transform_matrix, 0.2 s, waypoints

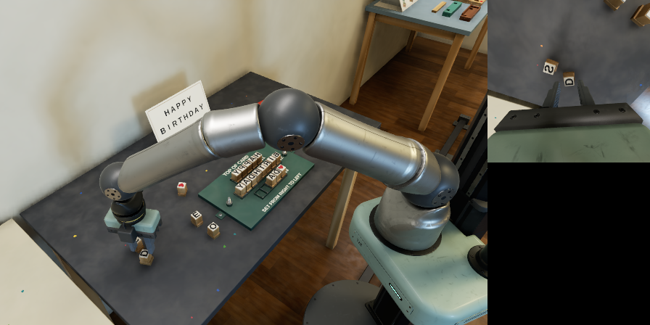R 643 -193 48, 0 1 -100, -86 52 1, 34. Base. Camera 594 367 786, -26 -69 -68, -93 36 0
matrix: -0.515 -0.857 -0.005 0.643 -0.857 0.515 0.005 -0.193 -0.002 0.007 -1.000 0.048; gripper: 0.034
base: 0.000 0.000 0.000

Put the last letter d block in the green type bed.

matrix: -0.516 -0.857 0.002 0.643 -0.857 0.516 0.003 -0.193 -0.003 -0.001 -1.000 0.048
